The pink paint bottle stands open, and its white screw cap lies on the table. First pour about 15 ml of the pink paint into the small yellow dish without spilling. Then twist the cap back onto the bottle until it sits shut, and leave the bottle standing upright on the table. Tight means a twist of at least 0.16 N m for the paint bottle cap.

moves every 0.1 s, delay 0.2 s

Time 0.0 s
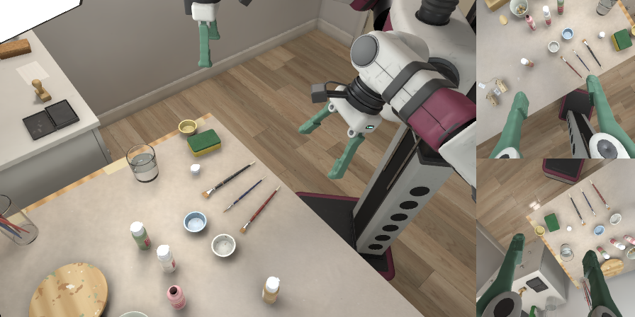C551 R484617423500600500488500401100e533581452 L539625352462592490464496593100e578578301

hold
R500502500 L500502500
R500508500e500509500 L500508500e500509500
R500517500e500517500 L500516500e501517500
R500523500e498526501 L500523500e500522500
R500525500e497528502 L500525500e498522499
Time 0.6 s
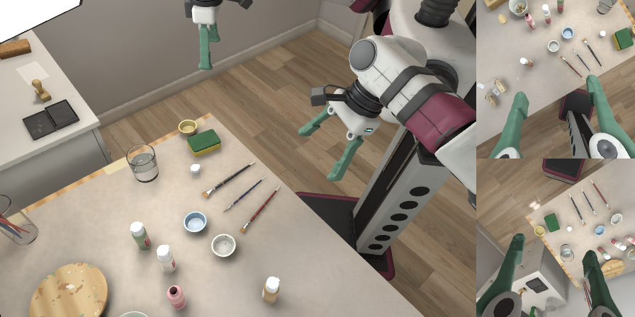C551 R484620423500600500488500401100e533583452 L539628352462592490464496593100e578580301

R500524500e498525501 L500523500e499521500
R501521500e500521500 L500521500e500521500
R501520500e500520500 L501520500e500521500
R501519501e500520500 L501520500e500520500
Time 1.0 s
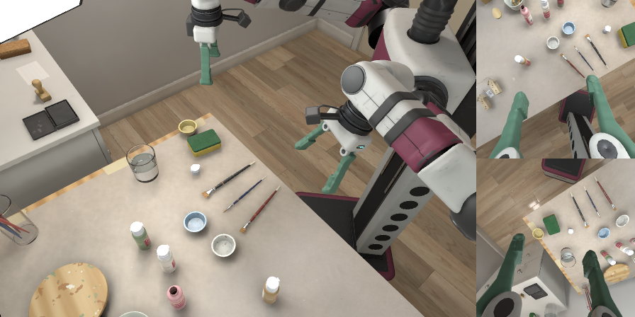C551 R483631423500600500488500401100e532594453 L539639352462592489464496593100e577590301

R500518501e501518500 L500518500e501520500
R500512500e503508498 L500512500e502516501
R500505500e503501498 L500505500e502507501
hold
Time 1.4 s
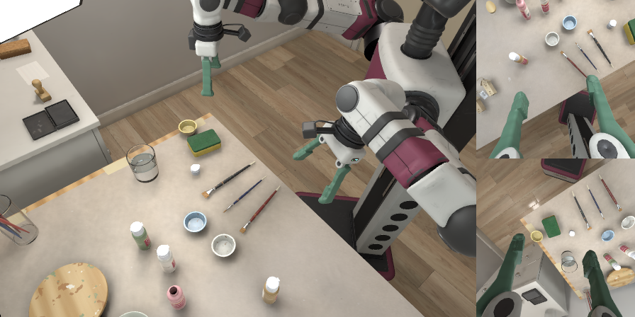C551 R483639423500600500488500401100e532603453 L539647352462592490464496593100e578599301

hold
hold
R500501500
L499500500
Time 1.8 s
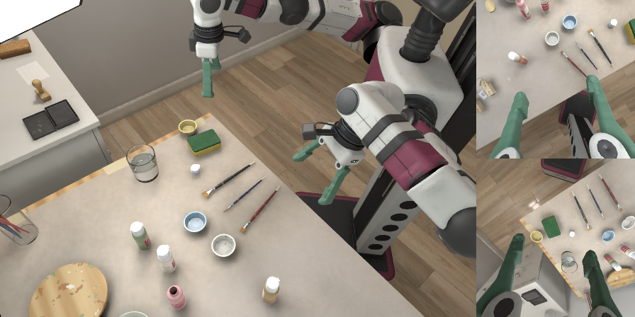C551 R484639423500600500488500401100e533603452 L539648352462592489464496593100e578601301

R500501501499502499500 L494500501501500499500
R499502504498505499462 L488501501502501498500
R498503507496508498500 L478502500504502497500
R496505509495511497500 L467503499506503496500
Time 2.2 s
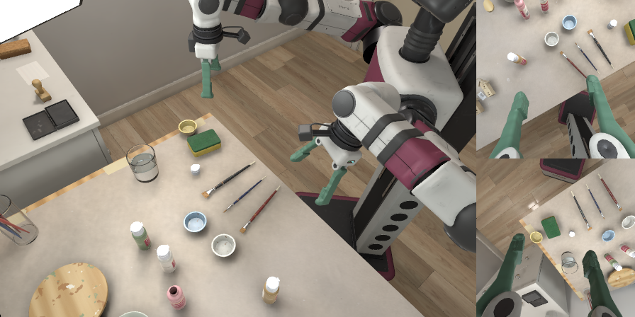C551 R483640423501600499486499401100e533603452 L537648352463592490464495593100e580598302

R495506511494514496500 L458505496506505494500
R495507513493516495500 L453506494507506494500
R496506513493517495500 L453507492509506496500
R496506513493517495500 L453508490510506499500
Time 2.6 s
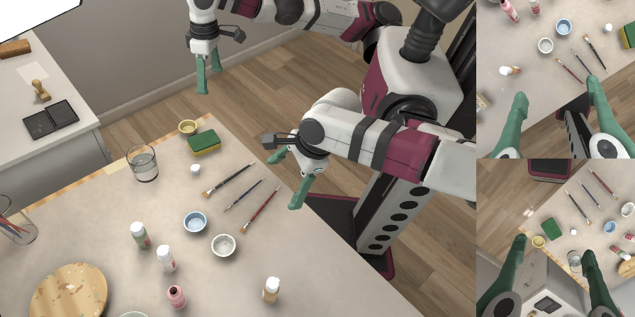C551 R482642427505599490468492406090e531606457 L522650350471596500469491595100e582586310

R496506511493516495500 L453510486511505502500
R496506512493516495500 L453511483511504506500
R496506513493516495500 L456513480509503511500
R497505513493516495500 L461515477506502514500
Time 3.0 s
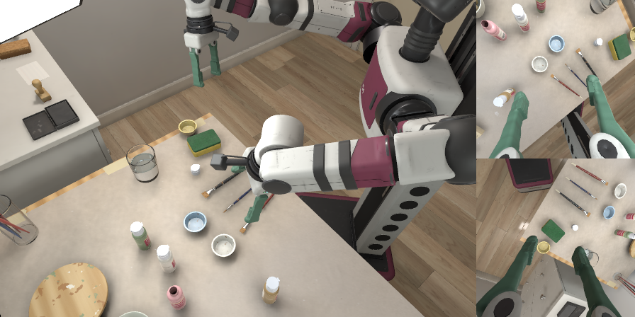C551 R480644433508597478444486419062e529610464 L501654346474595517476477594100e570581318

R498505513493516495500 L469517475503501517500
R498505513493516495500 L476518473501500519500
R498505514493516495500 L486518475499498519500
R499505514493516495500 L493517477498498519500
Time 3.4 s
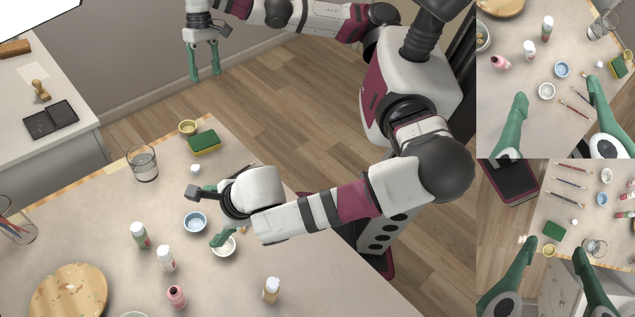C551 R478647439508593465424483437062e528617472 L485661336456586526486465593100e564588315

R500505515494517494500 L499514480498497519500
R501504515494517494500 L504512482497496519500
R501504515493516494500 L506510485497496518500
R502504514494515495500 L507508487497495517500
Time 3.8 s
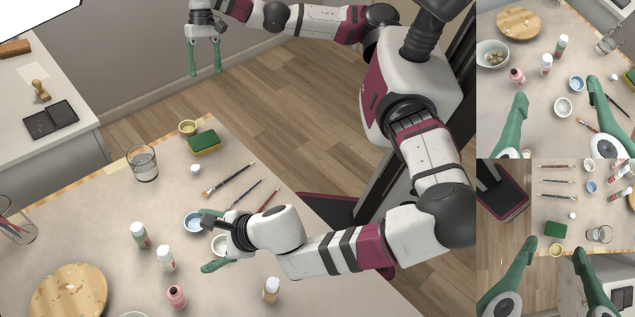C551 R478649445505589454409485461062e528625480 L483668326433571522493464593100e571600304

R502503512495513495500 L506505490497495513500e523533488
R502503511496510496500 L505503493497495510500e519528492
R502503509497509497500 L505501493497495509500e521537493
R503502511496511496500 L505502492496493510500e526555495
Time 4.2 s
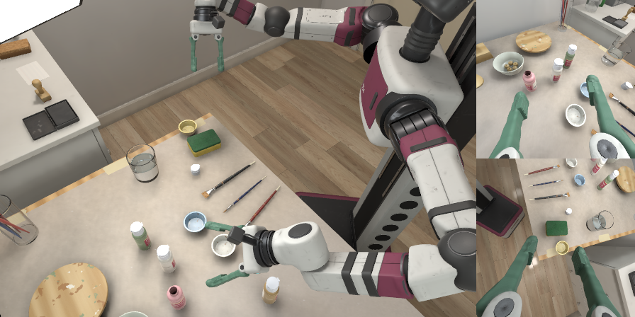C551 R479650451500584446402489483062e529633488 L486671320417554514494467594100e583616296

R504503514495514495500 L507505491495491510500e526567501
R505504516495515494500 L507506491494488509500
R505504517494516494500 L504506492493486506500
R505504518494517494500 L500508494492486501500
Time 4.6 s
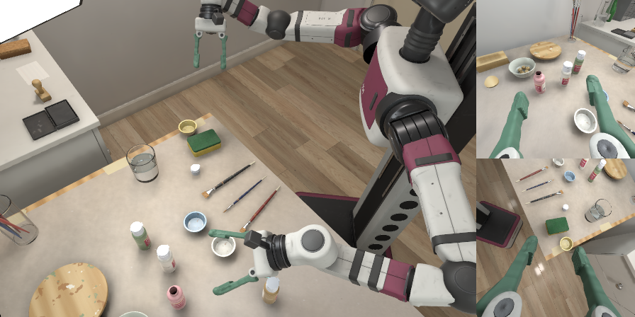C551 R480652456495581441400495502062e532639494 L488673316409542500487471595100e594638294

R505504517494516494500 L494511497493486495500
R505504516494516494500 L489514500494487490500
R505504517494516494500 L485517501494489487500
R505504517494516494500 L483517501494490487500
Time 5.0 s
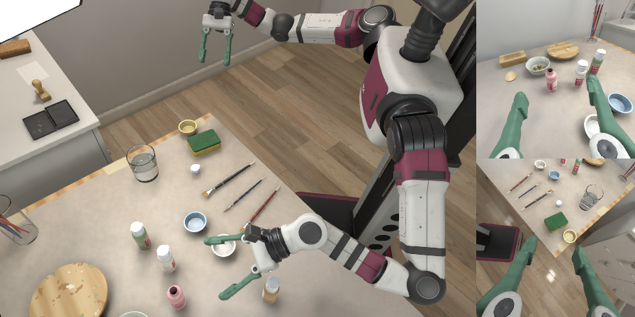C551 R483653464486576437404505527062e537646502 L487677314412542477467482593100e592670306

R505503517494516494500 L484514502495491488500
R506503516494515494500 L488511501497493490500
R506503514495514495500 L493507500498495494500
R504502510497511496500 L497504500499497497500
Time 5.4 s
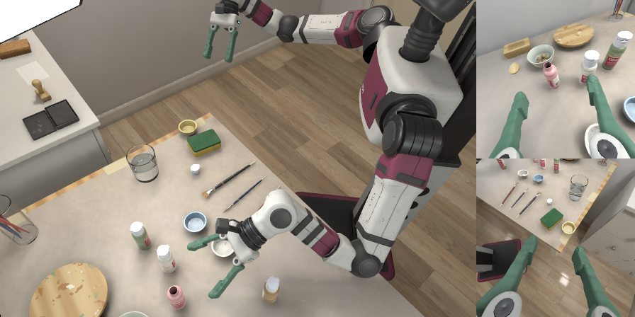C551 R485655472476572435415517550062e544651510 L480684316425555462453496588100e573686325

R503501506498507497500
R502501504 L500500499500499500500
R500500502499501500500 L500500499
hold
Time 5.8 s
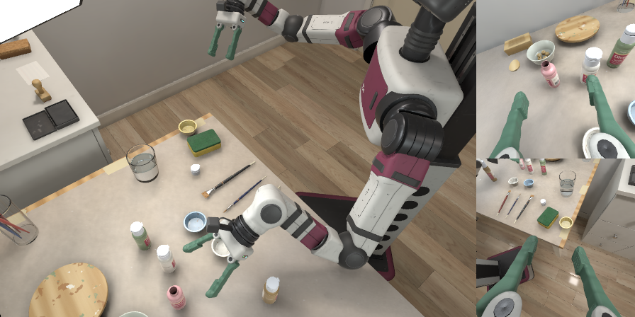C551 R487656476471570435424524561062e549654515 L478686316429558459449500586100e567688330

hold
hold
L498502498499500501500
L495504495498500502470
R500500499 L491508491497500504500
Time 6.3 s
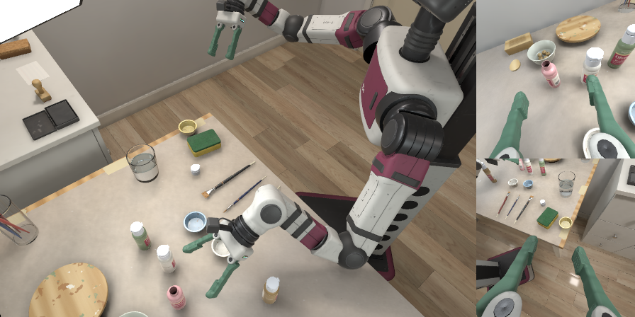C551 R487656476470570435424525561062e549654515 L478686315429557458449500586100e567688330

L488511487496500507500
L484513484495500509500
L481514483494500509462
L481513484495500508500
